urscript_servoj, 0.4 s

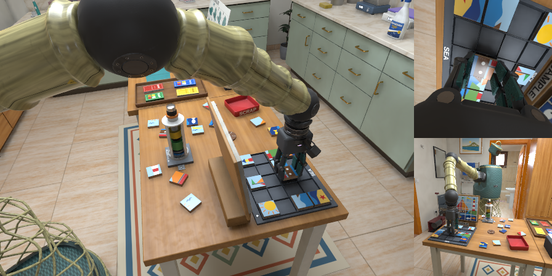R joints 119 46 14 72 -46 -52 -60, 796 -646 50, 0 0 -100, -83 56 0, 45. Torso joints 662. Base. Camera 238 -891 653, 53 57 -63, 70 -71 -6
servoj([2.0842, 0.8071, 0.2494, 1.2647, -0.7955, -0.9048, -1.0485])
rq_move(153)
set_torso([0.662])
set_base([0.000, 0.000, 0.0000])

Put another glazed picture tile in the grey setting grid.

servoj([2.0617, 0.8031, 0.2531, 1.2602, -0.7919, -0.8881, -1.0484])
rq_move(186)
set_base([0.000, 0.000, 0.0001])
